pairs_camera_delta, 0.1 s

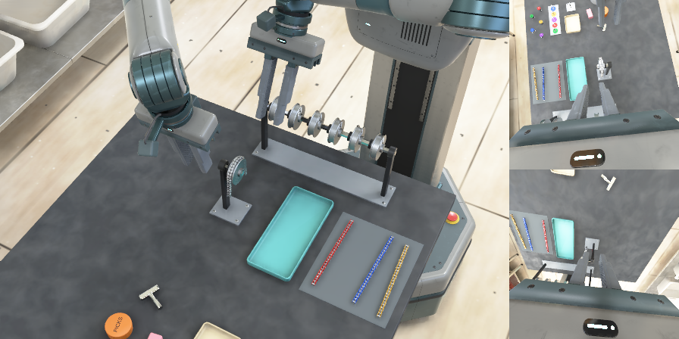R -103 -16 1230, 14 45 88, -88 -36 32, 26. L 29 -104 1308, -19 87 46, -88 -36 32, 26. Camera 1169, -2 -64 -77

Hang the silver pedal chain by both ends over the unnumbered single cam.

R: position x=-1 y=-1 z=-1 rotation rx=+0.1 ry=-0.1 rz=+0.1 | L: position x=+0 y=-1 z=-1 rotation rx=-0.1 ry=+0.0 rz=-0.1
